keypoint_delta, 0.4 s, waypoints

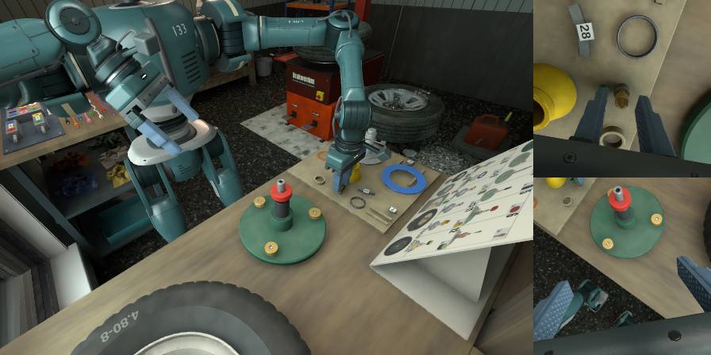R -173 235 418, 54 84 -2, -5 1 -100, 110. L 180 482 511, 0 100 0, -74 0 -67, 30. Base. Camera 526, -4 66 75, 100 6 0

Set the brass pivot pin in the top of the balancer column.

R500500500 L500501500514500513484500487 B500500500
